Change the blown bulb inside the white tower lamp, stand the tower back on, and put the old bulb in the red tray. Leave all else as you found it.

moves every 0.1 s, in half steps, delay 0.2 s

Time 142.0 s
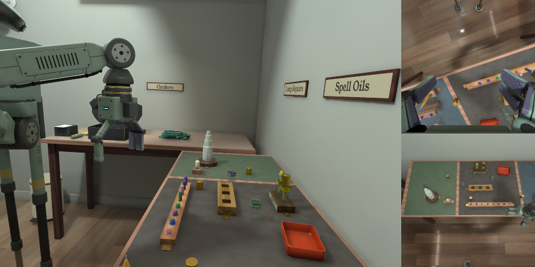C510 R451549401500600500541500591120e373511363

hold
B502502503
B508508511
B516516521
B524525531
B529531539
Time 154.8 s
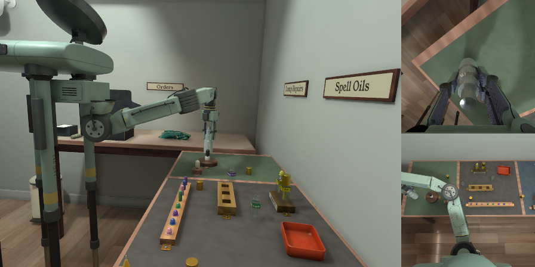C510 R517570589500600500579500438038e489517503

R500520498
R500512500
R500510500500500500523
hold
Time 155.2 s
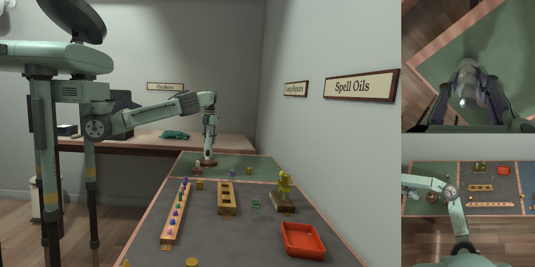C510 R517576589500600500579500438038e490520502

hold
R500502500
hold
hold
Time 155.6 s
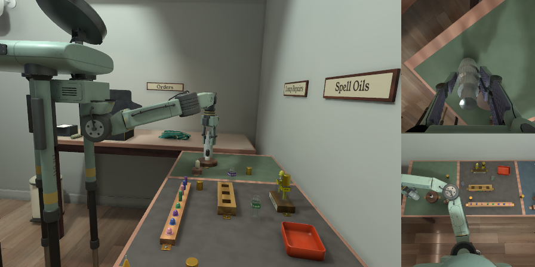C510 R517577589500600500579500438052e490521502

hold
hold
R500484500500500500508
R500466500500504500500
R498446500500524500500
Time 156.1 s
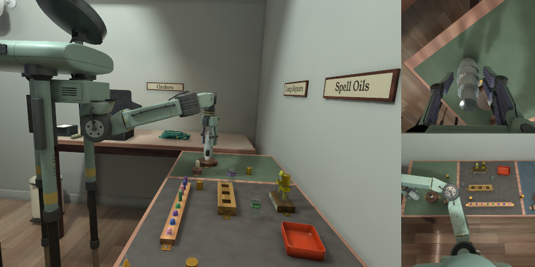C510 R517577589500600500579500438062e490521502

R500432498500546500500
R499420490500566500500
R498420476500578500500
R496446446500586500500
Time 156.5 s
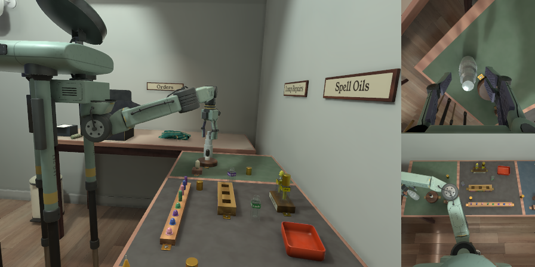C510 R517566588500600500566500425070e488515503

R494478420500592502500e500486422
R495496408500598502500e503500407
R495506408500602502466e501510410
R493520414500602500500e495510414
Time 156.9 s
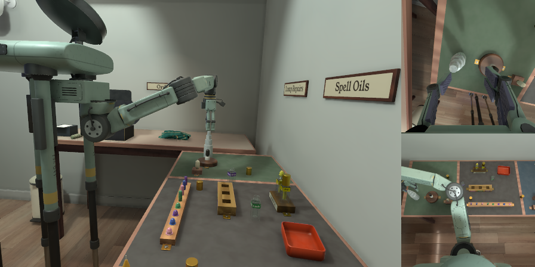C510 R516554578500600500507500400070e486507493

R494540422498602502500e496520422
R497562444500598502500e503532444
R499580466500594502500e503528462
R499578486500586502500e503516482
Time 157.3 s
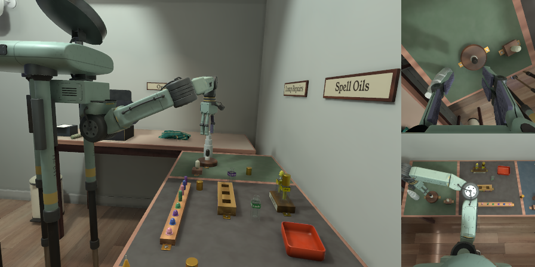C510 R515558559500600500435501424055e485509474

R500566496500578500500e502508494
R500552500500564500500e502506500
R500540500500546500500
R500534500500526500500
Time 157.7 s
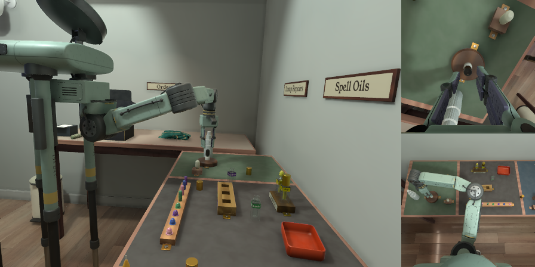C510 R515573554500600500404500473036e485514468

R498526500500508500472
R498514500
R500504500
hold
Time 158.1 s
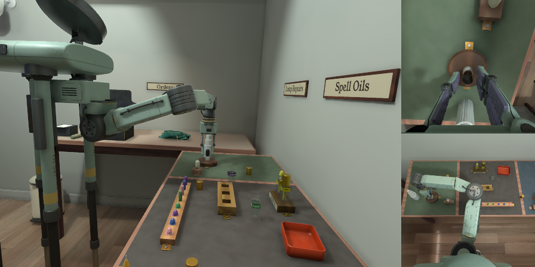C510 R514582554500600500400500502035e486515468

hold
hold
hold
hold
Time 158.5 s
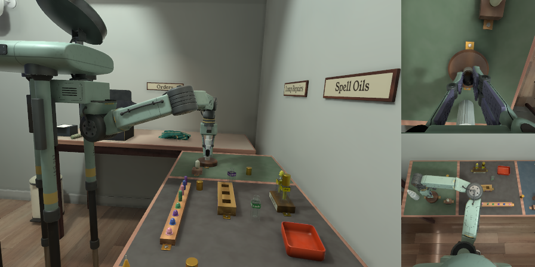C510 R515583554501600500400500502018e486516468

hold
hold
R498500500500482502500
R498500500500458502500
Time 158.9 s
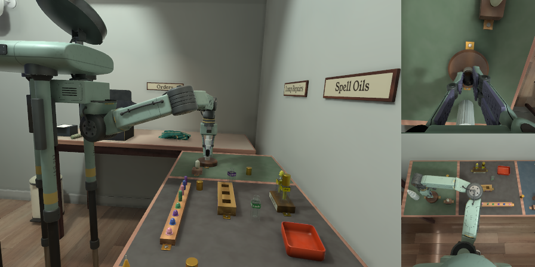C510 R515583554501600500400501502018e486516468

R498500500500428500500
R498498500500402500500
R498498500498388500500
R496498500498388500500
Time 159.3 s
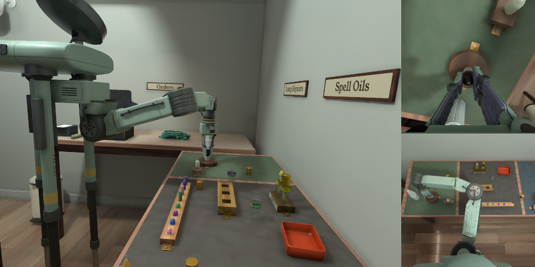C510 R515583554501600500404501473018e487517468

R496498500500390500500
R496498500500388500500e508530499
R498498500498388500500
R498498498498388500500
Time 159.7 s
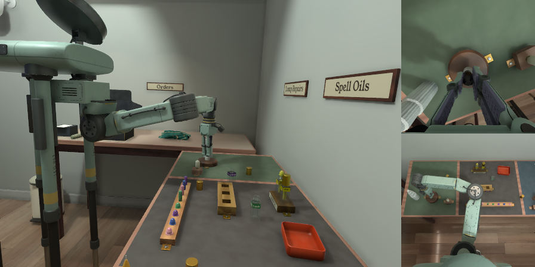C510 R515583554500600500455501410018e488522467

R498498498500390500500
R498498498500390500500
R498498498498386500500
R498498498498388500500
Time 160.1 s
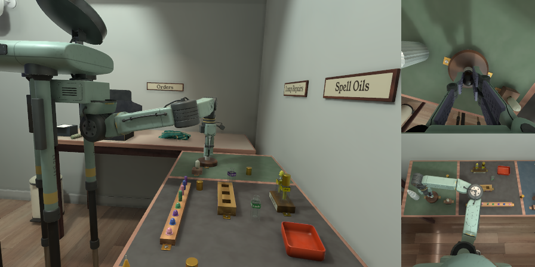C510 R515583555500600501536500407018e489527467

R498498498500390500500
R498498498500388500500
R498498498498390498500
R498496498500388498500
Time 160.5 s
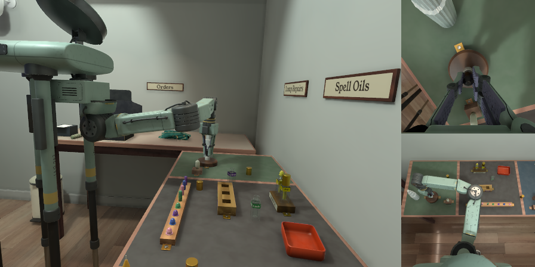C510 R515583555500600501594500466018e490530468

R500496498500388500500e502518498
R500496498500388500500
R500496498500390498500
R500496498500388498500
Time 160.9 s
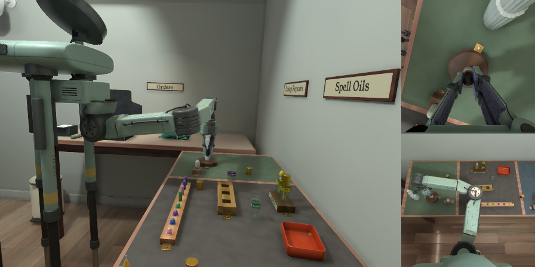C510 R515583555500600500593500537018e490534468

R500496498500388500500
R500496500500390498500
R500496500500390498500e498492496
R500496500500390500500e498484498
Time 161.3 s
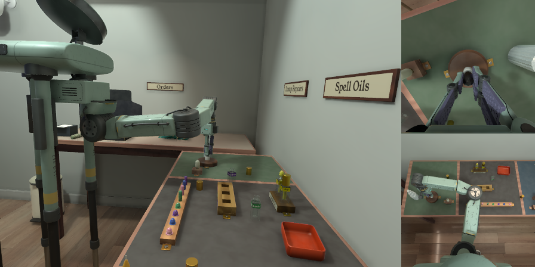C510 R515583554499600500525500597018e491536468

R500496500500390500500
R500496500502394500500
R498496500502418500500
R498496500500444500500
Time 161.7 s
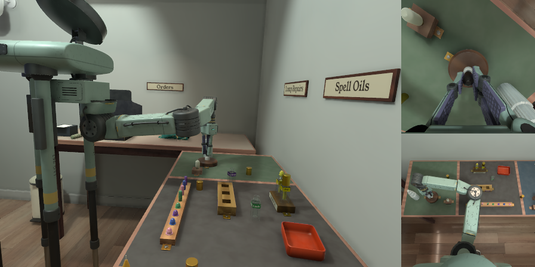C510 R515582554500600500453500588018e491535468

R498496500500472500500
hold
hold
R500500500500500500500
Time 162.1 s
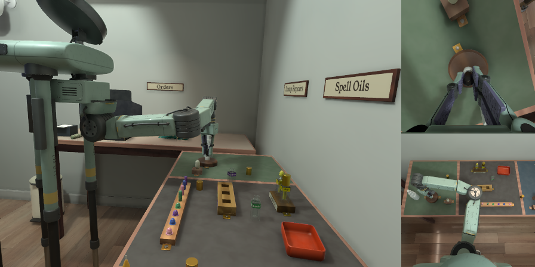C510 R515582554500600500414500551018e491536468

hold
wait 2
R498498500500520500510
R498496500502544500509
R498496500502572500500
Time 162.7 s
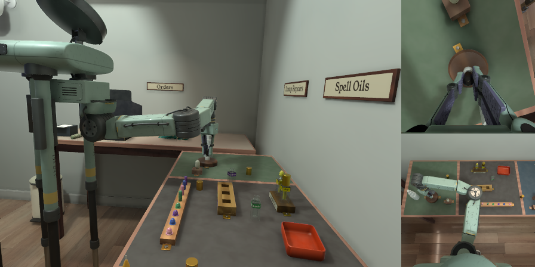C510 R515582554500600500414500552018e491536468

R500500500500598500500
R500502500500608502500
R500500500500608502500
R500500500500612500500
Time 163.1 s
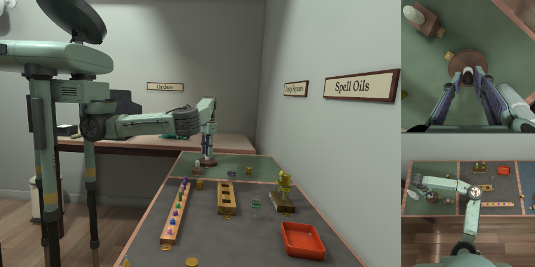C510 R514582554500600500459500591027e490534468

R500500500500610500500
R500500500500608500500
R500500500500612500500
R500500500500610500500e498492498
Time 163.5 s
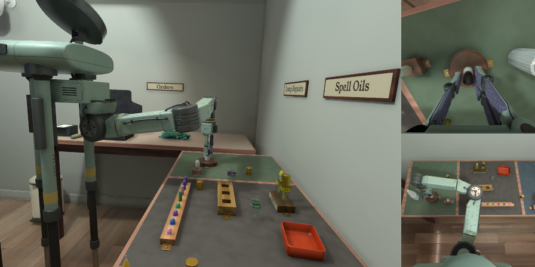C510 R514582554500600500540500592027e490531468

R500500500502612500500
R500500500502612500500
R500500500500612500500
R500502500500610500500
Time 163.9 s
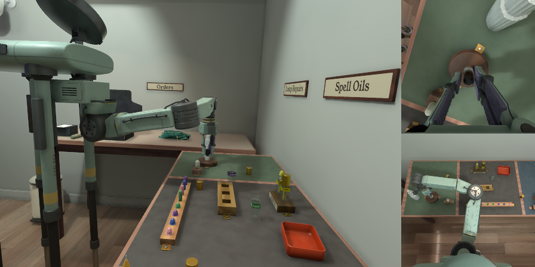C510 R514582554500600500591500542027e489528468

R500500500500610500500
R500500500500610500500
R500500500500608500500
R500500500500610500500
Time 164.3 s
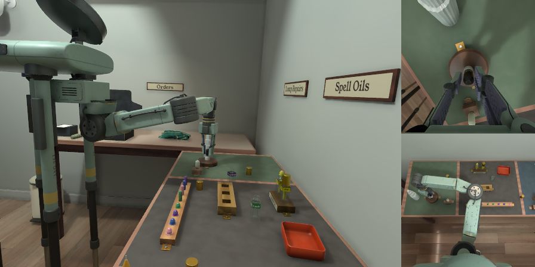C510 R514582554500600500587500451027e488524468

R500500500502612500500
R500500500502610500500
R500500500500610500500
R500500500500610500500e496486504
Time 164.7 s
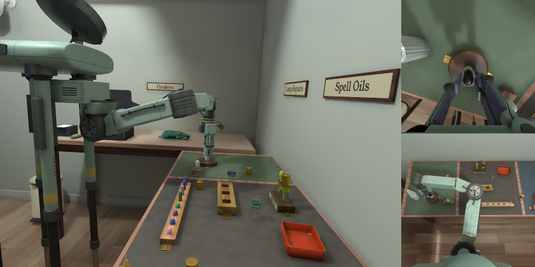C510 R514582554500600500522500403027e487518468

R500500500500612500500e502506498
R500502500500612502500
R500502500500608500500
R500500500500610500500e492476505
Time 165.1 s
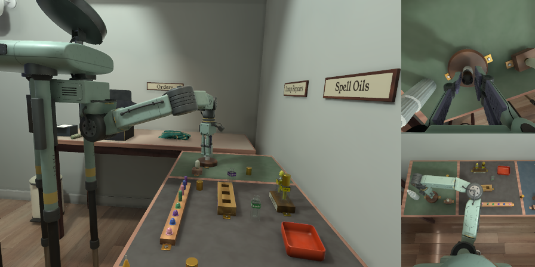C510 R514582554500600500442500418027e486516468

R500498500500608500483
R500500500500582500500
R500500502500550500500
R500500500500510500500
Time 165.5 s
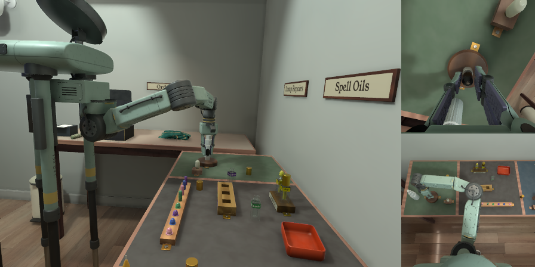C510 R515583554500600500401500484026e485511469

R498500498500468500500
R498498498500430500500
R498498498500402500500
R498498498500390500500
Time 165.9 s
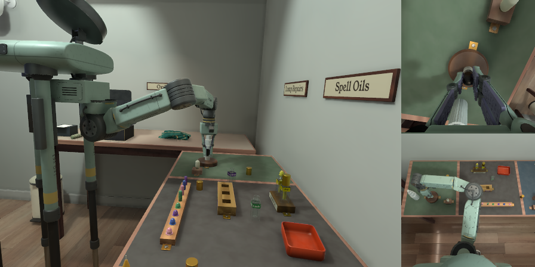C510 R515583555500600500402500480018e484510470

R498498498500388500500
R498498498500388500500e509534493
R498498498500388500500
R498498498500386500500
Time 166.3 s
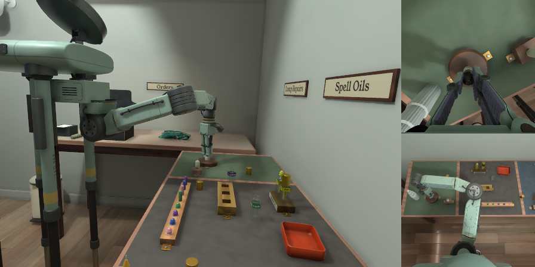C510 R515583555500600500446500416018e486515468

R498498498500386500500
R500498498500386500500
R500498500500386500500
R500498500500388500500
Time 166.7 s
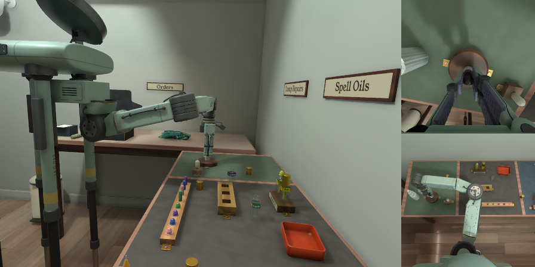C510 R515582554500600500527500404018e488522468

R500496500500390500500
R500496500500392500500
R500496500500390500500
R498496500500390500500
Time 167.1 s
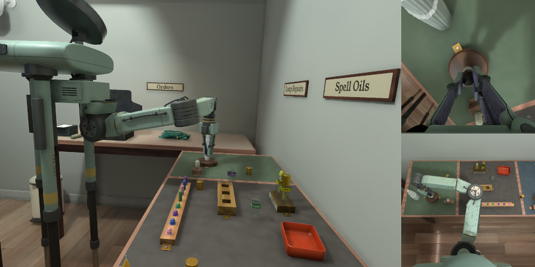C510 R515582554500600500585500447018e489526468

R498496500500390500500
R498496500500390500500
R498496500500392500500
R498496500500388500500
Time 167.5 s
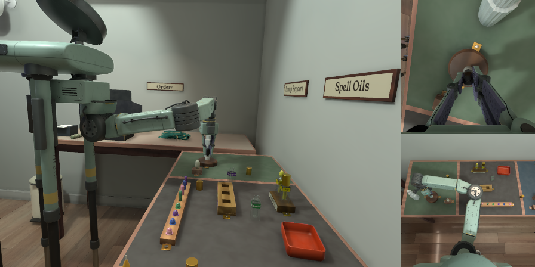C510 R515582554500600500593500537018e490529468

R498496500500390500500
R498496500500390500500
R498496500500388500500e502516500
R498496500500388500500
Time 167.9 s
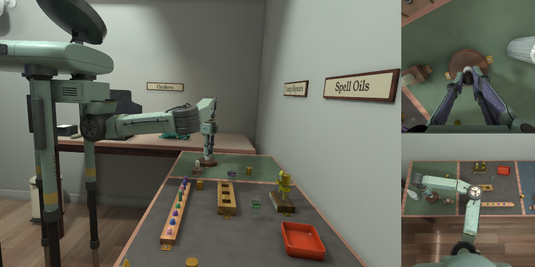C510 R515582554500600500535500594018e490532468

R498496500500392500500
R496496500500390500500
R496496500500396500500
R496496500500416500500
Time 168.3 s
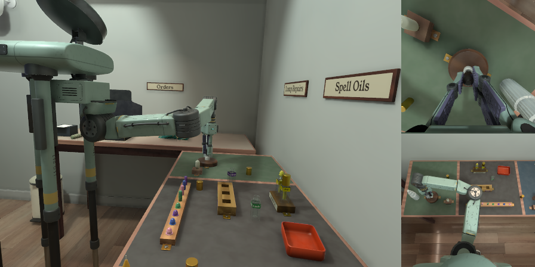C510 R515582554500600500454500589018e491535468

R498496498500446500500
R498496498500470500500
hold
hold
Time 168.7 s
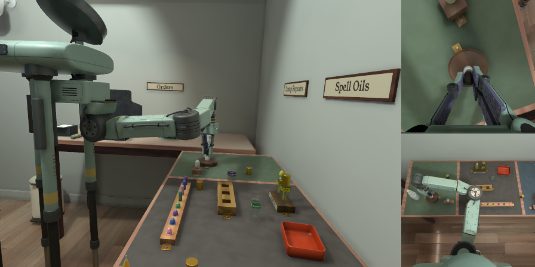C510 R515582554500600500414500552018e491537468

R500500500500500500500
hold
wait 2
R498498498500520500510
R498496498500544500509
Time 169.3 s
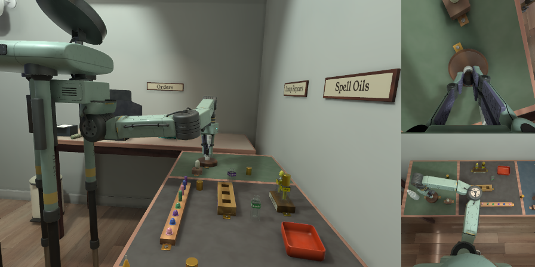C510 R515582555500600500413500550018e491537468

R498496498500572500500
R500500500500596500500
R500502500500608502500
R500500500500610502500
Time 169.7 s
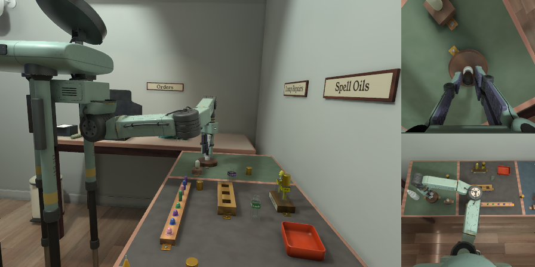C510 R514581554500600500433500574027e491535468

R500498500500610500500
R500500500500612500500
R500502500500612500500e498492496
R500500500500610500500
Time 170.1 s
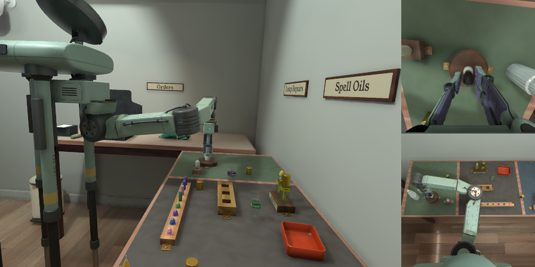C510 R515581554500600500509500600027e490532468

R500500500500610500500
R500500500500610500500
R500500500500610500500
R500500500502610500500
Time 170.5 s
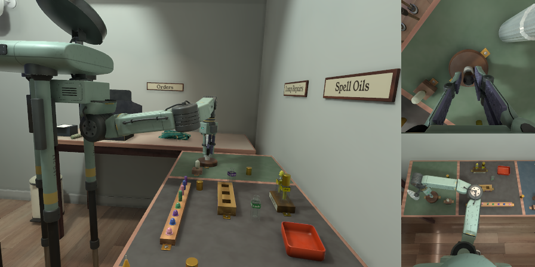C510 R514582554500600500580500560027e490530468

R500500500502610500500
R500500500500612500500
R500500502500612500500e498488504
R500500500500608500500
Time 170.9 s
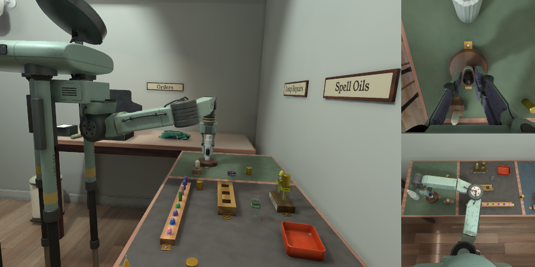C510 R515582554500600500598500481027e489526467

R500502500500610500500
R500500500500612500500
R498500500500610500500
R500500500500612500500
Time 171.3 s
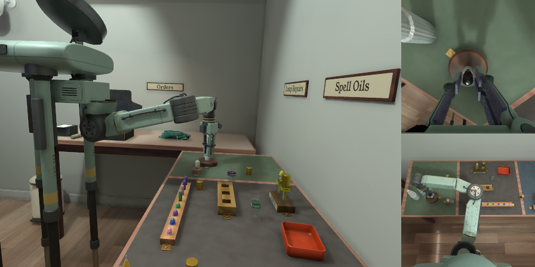C510 R515582554500600500551500414027e488522468

R500500500500612500500
R500500500502610500500
R500500500502612500500e500500498
R500500500500612500500e502506500
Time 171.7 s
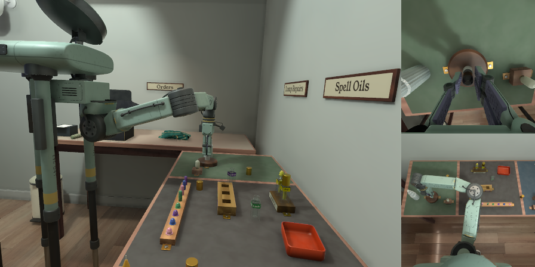C510 R515582554500600500471500404027e487517468

R500502500500608502500
R500500500500604500483
R500498500500582500500
R500498500500550500500
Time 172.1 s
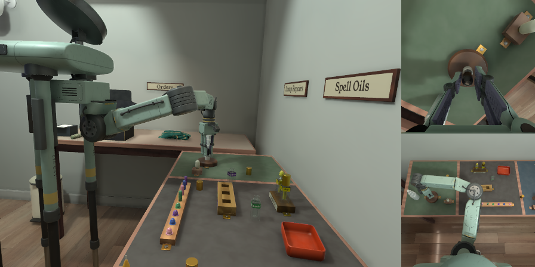C510 R514582554500600500409500458027e486515468

R500500498500510500500
R498500498500468500500
R498500498500430500500
R498500498498400500500e512534495
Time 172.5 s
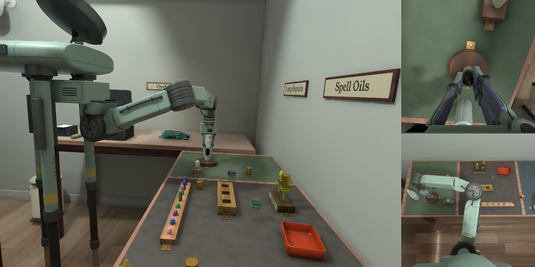C510 R515582554500600500400500496018e485512469

R498498498498390500500
R498498498500386500500
R498498498500386500500
R498498498498388500500
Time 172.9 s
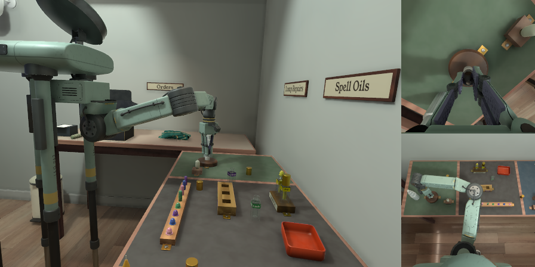C510 R515582555500600500417500445018e487517468

R500498498500386500500
R500498498500386500500
R500498498498390500500
R500498498500390500500
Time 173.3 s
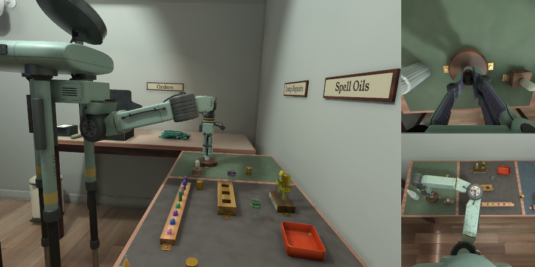C510 R515582554500600501497500400018e488522468

R500498498500388500500
R500498500500390498500
R500498500500392498500
R500498500500392500500
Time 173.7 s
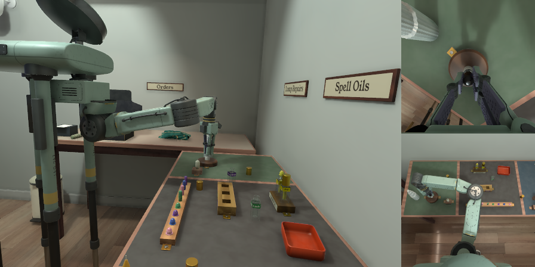C510 R515582554500600500572500431018e489527468

R500498500500388500500
R498498500500390498500
R498498500500390498500e504522502
R498496500500388500500
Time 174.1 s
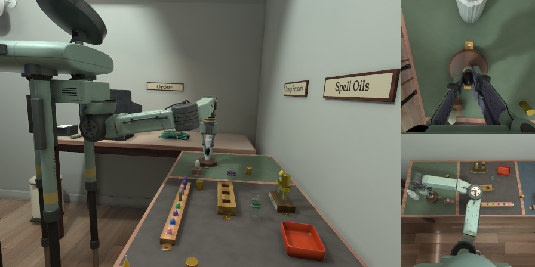C510 R515582554500600500600500507018e490530468

R498496500500390500500
R498496500500390500500
R498496500500388500500
R498496500500388500500
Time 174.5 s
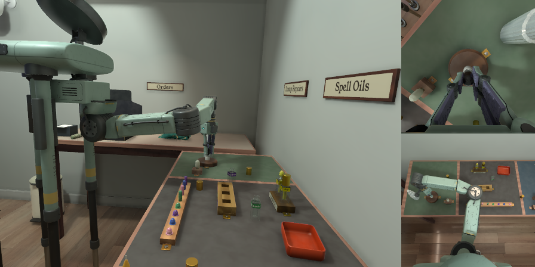C510 R515582554500600500563500578018e490534468

R498496500500390500500
R498496500500390500500e498488498
R498496500500390500500e498484498
R498496498500394500500
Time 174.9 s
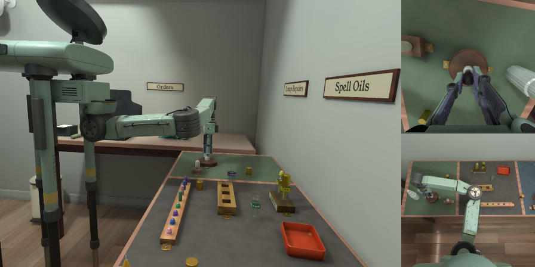C510 R515582554500600500483500599018e491536468

R498496498500416500500
R498496498500446500500
R498496498500472500500
hold
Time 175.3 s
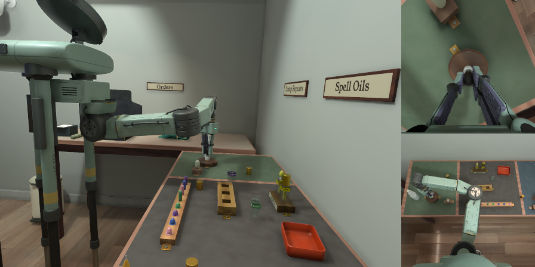C510 R515582554500600500420500561018e491534468

hold
R500500500500500500500
hold
hold
hold
